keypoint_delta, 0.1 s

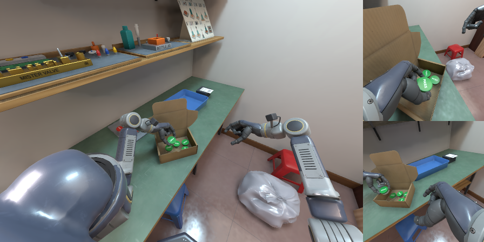R 232 437 398, -70 70 -9, -13 0 99, 41, tips 15 8 124, 15 85 126, 7 43 75, -10 40 66, -21 39 60. L -53 500 429, 44 86 -24, -49 1 -87, 25, tips 14 -19 124, 14 -74 125, 6 -45 63, -10 -43 56, -22 -42 51. Base. Head 31 40. Camera 627, 0 65 76, 100 0 0

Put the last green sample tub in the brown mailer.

R500500500501500495499500504t500500500i500500500m500500500r500500500l501500500 L526502506499500506488500477t501485497i502515497m500500500r500500500l500500500 B500500500
